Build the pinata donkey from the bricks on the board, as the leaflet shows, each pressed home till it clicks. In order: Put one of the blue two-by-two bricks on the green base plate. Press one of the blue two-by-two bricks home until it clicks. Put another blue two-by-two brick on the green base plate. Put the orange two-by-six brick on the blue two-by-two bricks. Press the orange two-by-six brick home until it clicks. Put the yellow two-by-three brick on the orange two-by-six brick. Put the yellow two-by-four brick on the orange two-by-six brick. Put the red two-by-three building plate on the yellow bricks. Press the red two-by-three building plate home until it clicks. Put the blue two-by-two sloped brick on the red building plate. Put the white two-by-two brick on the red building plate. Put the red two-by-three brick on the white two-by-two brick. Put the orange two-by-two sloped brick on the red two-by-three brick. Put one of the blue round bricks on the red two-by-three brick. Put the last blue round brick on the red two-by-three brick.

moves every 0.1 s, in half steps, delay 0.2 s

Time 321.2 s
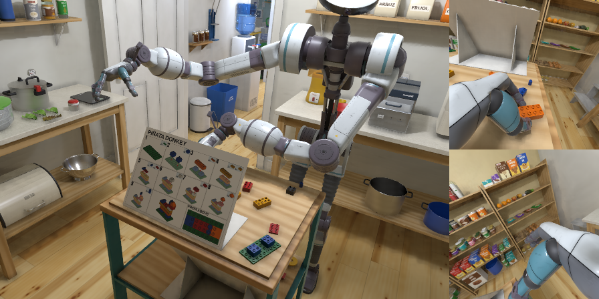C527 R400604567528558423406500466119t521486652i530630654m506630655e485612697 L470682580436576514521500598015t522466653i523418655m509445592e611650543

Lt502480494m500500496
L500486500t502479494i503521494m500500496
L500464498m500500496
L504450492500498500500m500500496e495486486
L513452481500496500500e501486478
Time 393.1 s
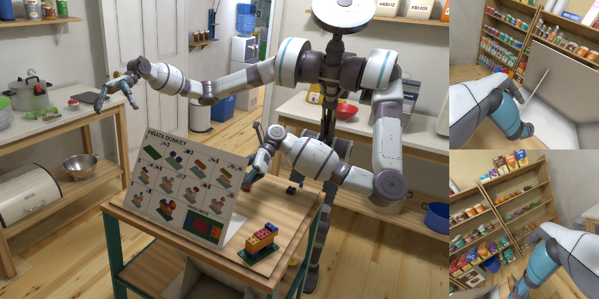C527 R400618567528558424406500466119t521486652i530630654m506630655e486637689 L516661511419557484480500598034t522479653i521404655m509446593e654658501

L432524604500536500500e455504515
L430524604500536502500e453502515
L434524598502534502500e453502515
L439520589502530500500e455500517
L452516569500520500500e459502520
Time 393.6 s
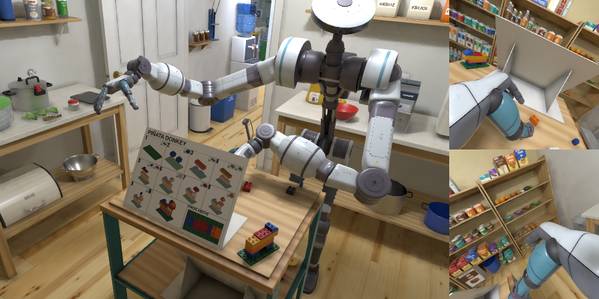C527 R400618567528558424406500466119t521486652i530630654m506630655e486637689 L498667538418557508510500599034t522479653i521404655m509446593e641659505

L463518550500510500500e467506522
L472532528e479512521
L475538513e487514517
L486528505
hold
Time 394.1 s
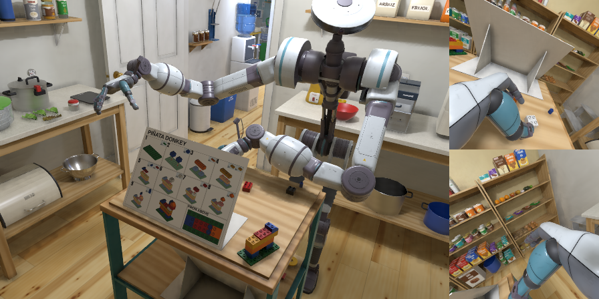C527 R400618567528558424406500466119t521486652i530630654m506630655e486637689 L488673552420557518522500598034t522479653i521404655m509446593e633661510

L500500500
hold
L500502500500502500500
L500500500
hold
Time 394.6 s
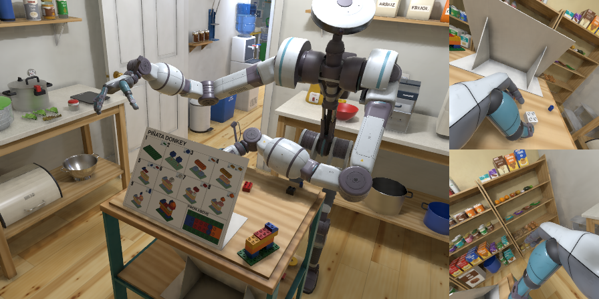C527 R400618567528558424406500466119t521486652i530630654m506630655e486637689 L486676553420557518522500598034t522479653i521404655m509446593e633662511

L494502502t499497500i500503500
L482504505t499495500i500505500
L470510506500498500500t500495500
L466518506t500496500i500505500e473502516
L469524508t500496500i500505500e477502515
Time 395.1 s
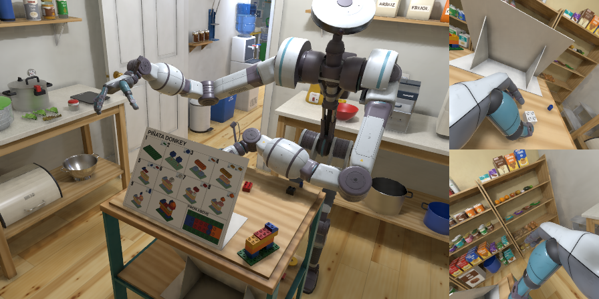C527 R400618567528558424406500466119t521486652i530630654m506630655e486637689 L484676553420557519523500597029t521476653i522408655m509446593e631662513

L478526505i501505500e487502513
L488522503t500496500i501505500e495506512
L496512502t500496500i501505500e500504506
L500506500t500496500i500504500
L500502500t500496500i500504500
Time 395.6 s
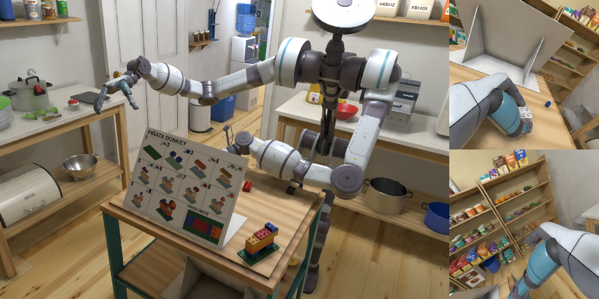C527 R400618567528558424406500466119t521486652i530630654m506630655e486637689 L478682554420557518522500598020t521470653i523415655m509446593e627663516

Lt500496500i500504500
Lt500499500i500501500
Lt500493498i501508498m500500498
Lt501485496i502515496m500501496
Lt501480494i503519494
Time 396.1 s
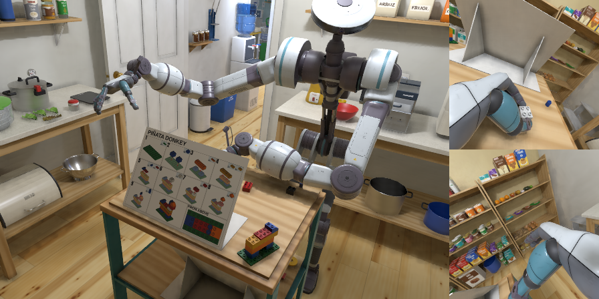C527 R400618567528558424406500466119t521486652i530630654m506630655e486637689 L478682555420557518522500598015t522467653i523418655m509446592e627663516

Lm500500496
Lt502481495i503520494m500500496
L500496500m500500496
L500476498m500500496
L502454494e495484486
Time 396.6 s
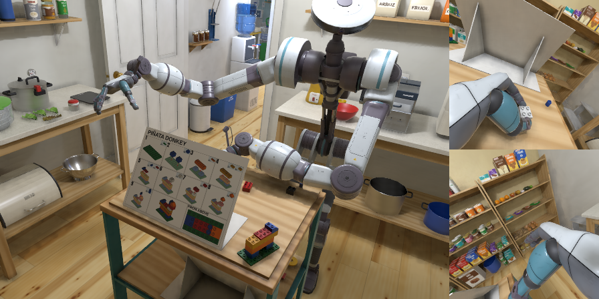C527 R400618567528558424406500466119t521486652i530630654m506630655e486637689 L478682555420557518522500598012t521466653i523420655m509446586e627663516

L511446485500498500500i503519494m500500496e499480478
L522454471500494500500e512484475
L545466451500488500500m500499497e534494474
L564470432500482500500e552498471
L583474417500476500500e568500468
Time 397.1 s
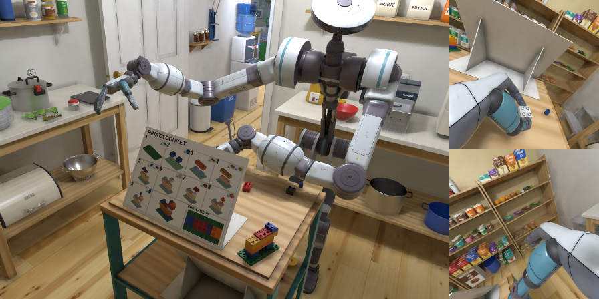C527 R399618567528558423406500466119t521486652i530630654m506630655e486638689 L483671549419557515518500598013t521466653i523420654m509446581e629660511

L591476411500474500500m500499499e572500470
L596476407500472500500e576500470
L595480409500472500500e576498472
L595480409500472500500e576496476
L596480407498472498500e573494478
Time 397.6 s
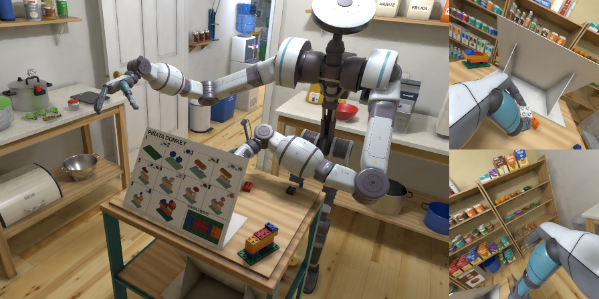C527 R400618567528558423406500466119t521486652i530630654m506630655e486638689 L506665526418556497496499600013t521466653i523420654m509444579e648660503

L596478405498472498500e571492480
L592478405500470500500e569488480
L584478399500470500500e565484480
L574482392500470500500e557482481
L559486383498472498500e545480483
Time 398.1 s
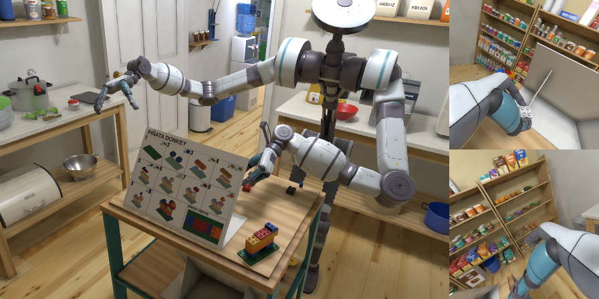C527 R400618567528558423406500466119t521486652i530630654m506630655e486637689 L529659502421556478472499596013t521466653i523420654m509444579e666657498

L541488374498472498500e527478484
L518492369500472500500e503480484
L498498370500470500500e479484487
L480500369500470500500e457484489
L469500372498472500500e444482491
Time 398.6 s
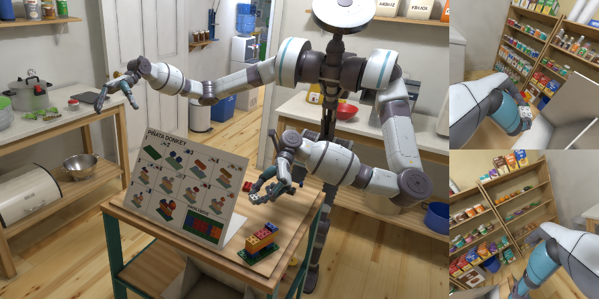C527 R400618567528558424406500466119t521486652i530630654m506630655e486638689 L538657470428557460450499587013t521466653i523420654m509444579e672652494

L471502386498478500500e450482491
L480504405498484500500e462486494
L494510434500490500500e484492495
L506522460
L509534484
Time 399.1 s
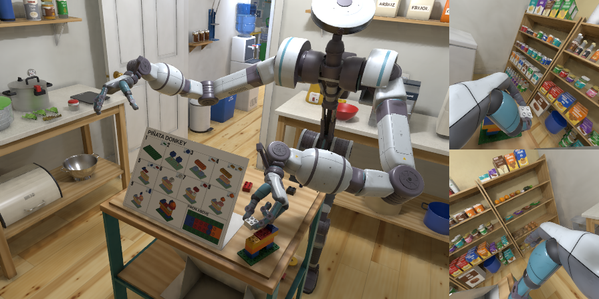C527 R399618567528558424406500466119t521486652i530630654m506630655e486637689 L534657443436557448436500577013t521466653i523420654m509444579e662648492

L506538496
L502530504
L500512502
hold
hold
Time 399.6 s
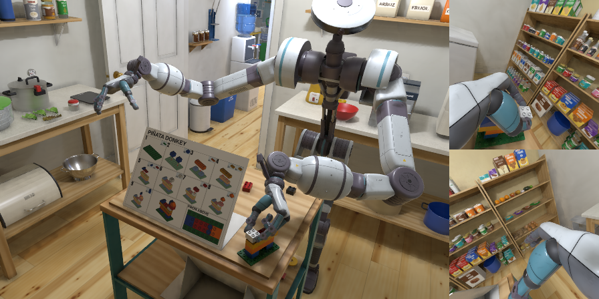C527 R400618567528558424406500466119t521486652i530630654m506630655e486638689 L535664441437557448436500577013t521466653i523420654m509444579e664651493

hold
L502502502500496500500
L504504504502494500500
hold
L502504502
hold
L502504500
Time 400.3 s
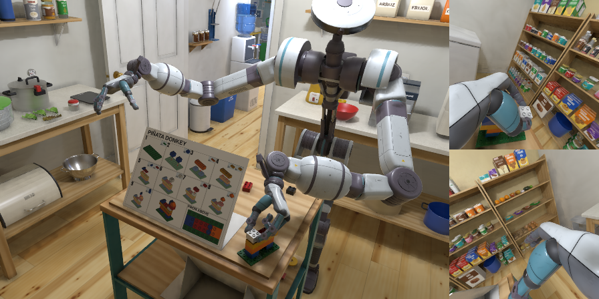C527 R400618567528558424406500466119t521486652i530630654m506630655e486637689 L535665441438557446434499575013t521466653i523420654m509444579e663651494

L500504500
L500508500
L500510500e500498498
L500514500e500498498
L500518500498500498500
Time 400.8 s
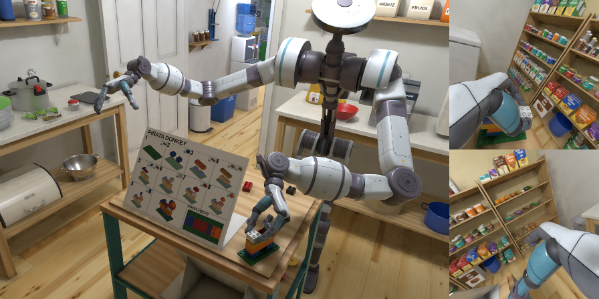C527 R400618567528558423406500466119t521486652i530630654m506630655e486637689 L536666441438557446434499575013t522466653i523420654m509444579e663652494

L498522500496500496500
L498524500496500494500
L498524500
hold
hold
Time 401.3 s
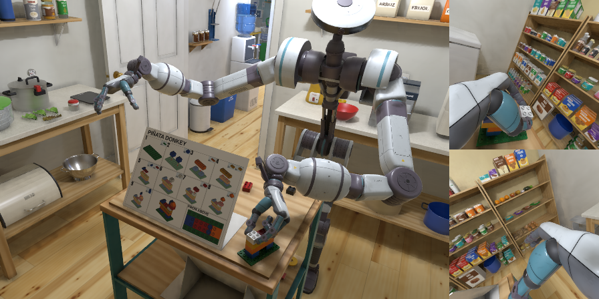C527 R400618567528558423406500466119t521486652i530630654m506630655e486638689 L536667441439557444434503575013t524466653i524420654m509444579e663652494

L498510498
L498506498504500500500
L498504498
hold
hold
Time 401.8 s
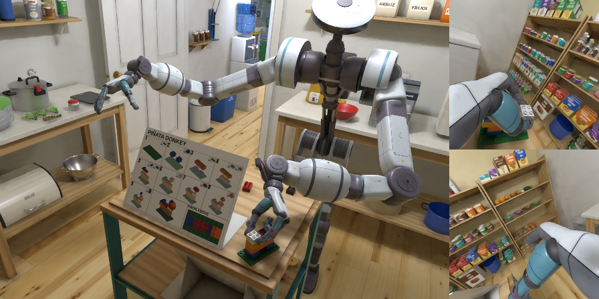C527 R400618567528558424406500466119t521486652i530630654m506630655e486638689 L536668441439557445434502575013t524466653i523420654m509444579e663652494

L498504500502500502500t498485496i502514496
L498500500504500502500t500495499i501505499
L498500500504500502500t501500500i500499500
Lt501501500
L500498500
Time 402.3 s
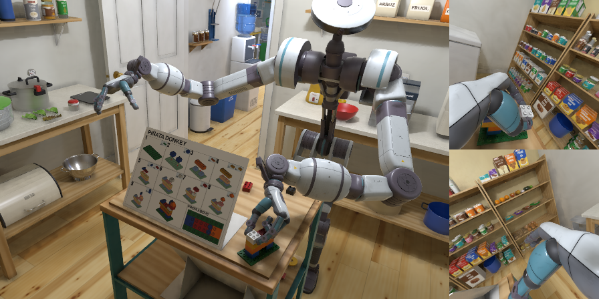C527 R400618567528558424406500466119t521486652i530630654m506630655e485638689 L536667441438557446434499575015t524467653i523419655m509444579e663652494

L500496498t500501500i500500499
L500488498t500503500i499498500
L502480502t500507500i499493500m500501504e498488492
L505468510t499510500i499489500m500501508e501486490
L509462523498500498500t498509500i499490500m500502509e504488492
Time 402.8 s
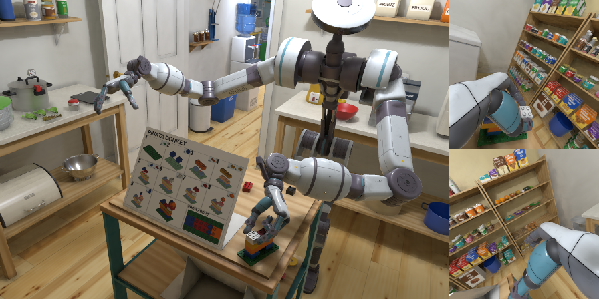C527 R400618567528558423406500466119t521486652i530630654m506630655e485637689 L536665441438557446434499575021t524471653i523415654m509445580e663651494

L507468545489508489500t498505500m500500507e506490492
L504478564479514481500m500500506e511486491
L504492572470520472500e513484489
L502494568464524466500e513478485
L502500566464526462500e513476483
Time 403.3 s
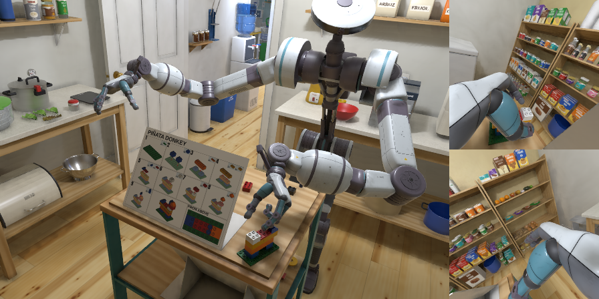C527 R400618567528558423406500466119t521486652i530630654m506630655e486637689 L537658453440557444441516579033t522479653i522405654m509446592e665648491

L502500566464526462500e511472481
L502502566464526462500e509470483
L500504566466528462500e507470482
L500504566468528462500e505468480
L500506566468528460500e501466480
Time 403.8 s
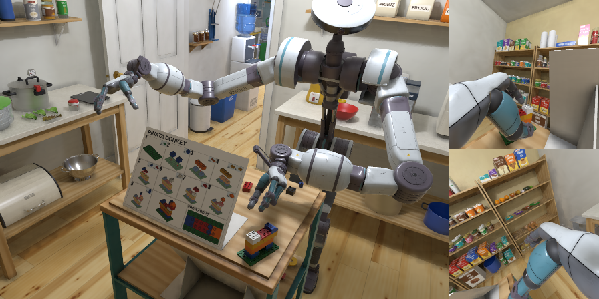C527 R400618567528558423406500466119t521486652i530630654m506630655e486637689 L538658470446558438472557577034t522479653i522405654m509446592e667641487

L500504566468528460500e499464482
L500504566468528458500e497462482
L502506566470526458500e493460482
L500506566470526458500e491460481
L500506566473528456500e487458483
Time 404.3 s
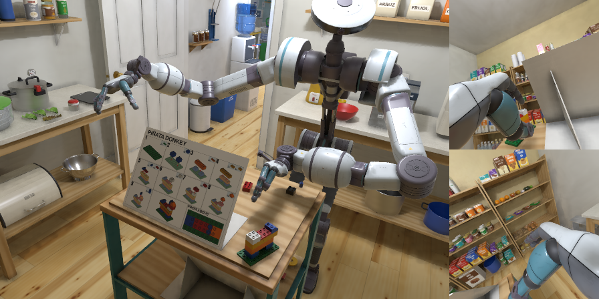C527 R400618567528558424406500466119t521486652i530630654m506630655e486637689 L539659487453558434513579560034t522479653i522405654m509446592e667632482

L500510566475528454500e485456483
L500508566475528454500e481454483
L500508566475528456500e475452484
L500510566477528455500e471450486
L500510566477528455500e465448488
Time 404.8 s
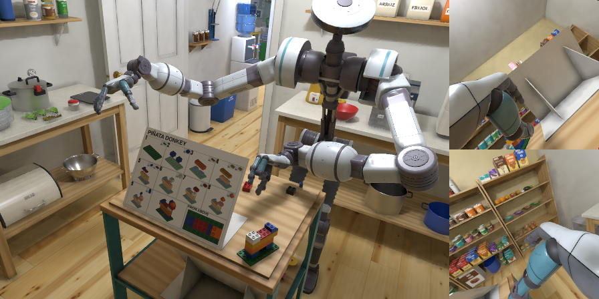C527 R400618567528558424406500466119t521486652i530630654m506630655e486637689 L539661503459558429554578532034t522479653i522405654m509446592e662621478

L500510564479526453500e459448490
L500512564479526453500e454448491
L500510566481528453500e448444495
L500512566481528453500e442442499
L500514566483526451500e436442502
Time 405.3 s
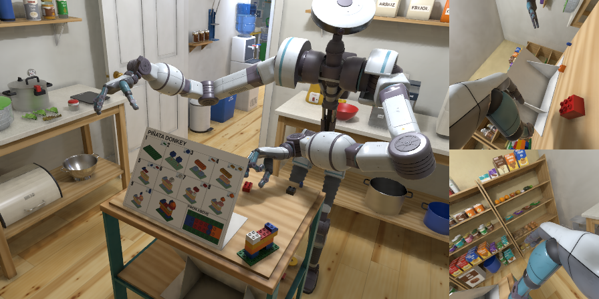C527 R400618567528558424406500466119t521486652i530630654m506630655e486637689 L539663520466558426585552502034t522479653i522405654m509446592e651608476

L500512564483526451500e429440508
L500514564485526451500e427440512
L500518566487526453500e427452518
L500522570490520463500e443506521
L500528568493512476500e467566522
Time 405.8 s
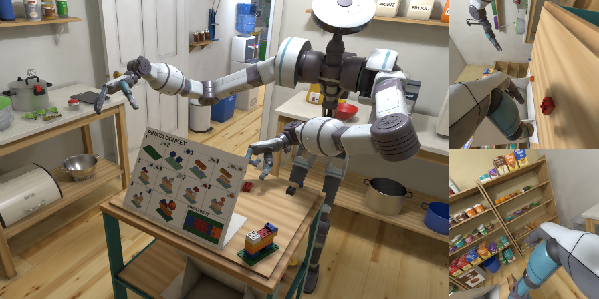C527 R400618567528558424406500466119t521486652i530630654m506630655e486637689 L539667536473558424596512475034t522479653i522405654m509446592e633594478

L500538542499506486500e497590518
L495534512e512562509
L496524496
L498510496
L500502500
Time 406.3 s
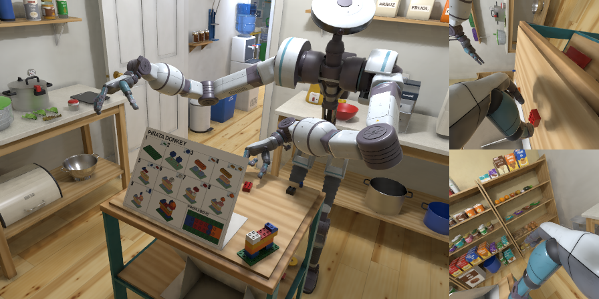C527 R400618567528558424406500466119t521486652i530630654m506630655e486638689 L539675545476559423595499469034t522479653i522405654m509446592e630608482

hold
hold
L497502486t500496500i500503500
L492506473500500502500t499494500i500504500
L490514465i500504500
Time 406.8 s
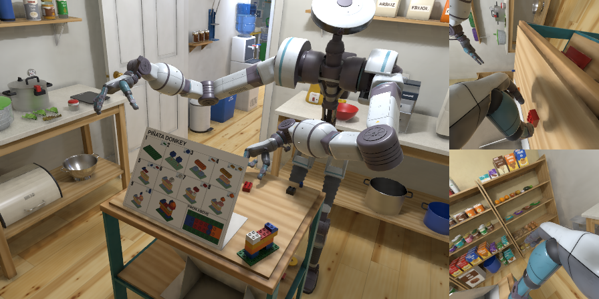C527 R400618567528558423406500466119t521486652i530630654m506630655e486637689 L539675544475559424595500469032t522479653i522406654m509446592e631608481

L490522467t500496500i501504500e516496493
L492524471t500496500i500504500e512498497
L493522482i500504500e508502498
L496518492500500500500t500496500i500504500
L500512498t500496500i500504500
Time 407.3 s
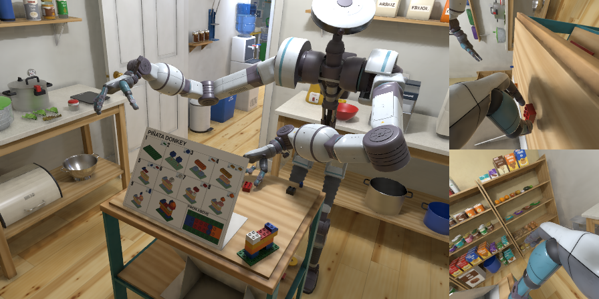C527 R400618567528558423406500466119t521486652i530630654m506630655e486637689 L536680537475559423595500469022t521471653i522412654m509446592e635608480

Lt500496500i500504500
Lt500496500i500504500
Lt500496500i500504500
Lt500500499i500501500
Lt501493498i501507498m500500499
Lt501486496i502514496m500500496
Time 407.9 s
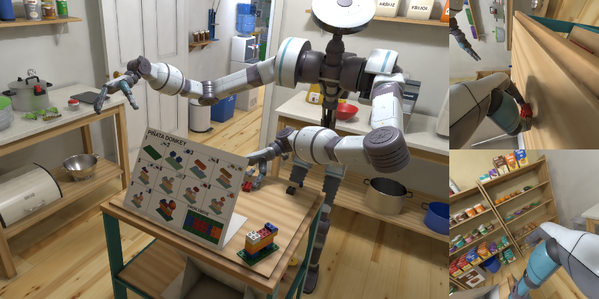C527 R400618567528558424406500466119t521486652i530630654m506630655e486637689 L536682537475559423595500469015t521467654i523417655m509446592e635609480

Lt502480495i503518495
Lm500500496
Li503518495m500500496
L500486498m500500496
L498460496m500500496
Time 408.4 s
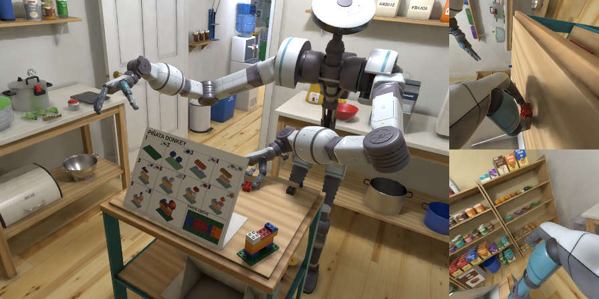C527 R400618567528558424406500466119t521486652i530630654m506630655e486637689 L536682537475559423595500469012t521465653i523419654m509446588e635609480

L499444484500502500500m500500496e513454487
L500446466500506500500e531440478
L502454434500512500500m500500497e564428470
L502458404500518500500e598418464
L499456376502522500500m500499498e622410469
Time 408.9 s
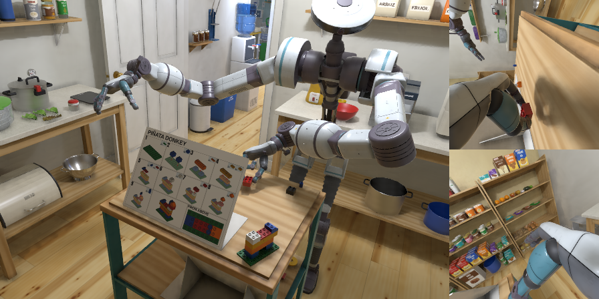C527 R399618567528558423406500466119t521486652i530630654m506630655e486638689 L536672532473559424594500466012t521465653i523419654m509446582e642598476

L500458364502524500500e632412476
L500460360502524500500e623418485
L500466360502526500500e609428494
L498468358502526500500e592436501
L500474356502526500500e572446506
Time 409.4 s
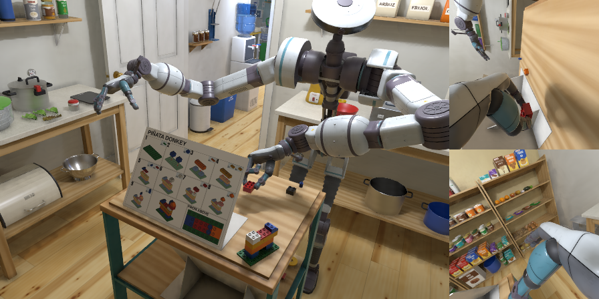C527 R400618567528558423406500466119t521486652i530630654m506630655e486638689 L536661501459559430586500449013t521465653i523419654m509445579e670577470

L501478354502526500500e552454507
L501484354502526500500
L498486356502524500500
L498490360500524500500
L497490378500518500500
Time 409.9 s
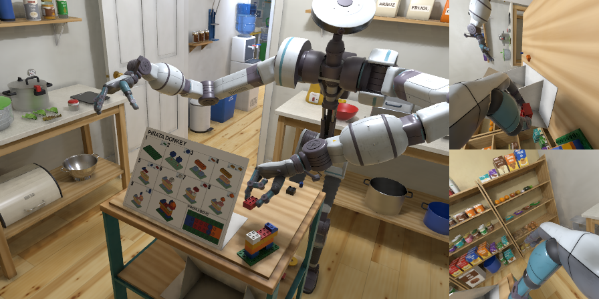C527 R400618567528558423406500466119t521486652i530630654m506630655e486637689 L535655466444559442572500431013t521465653i523419654m509445579e683567472

L500498406500510500500
L497510442
L500528472
L501530490
hold
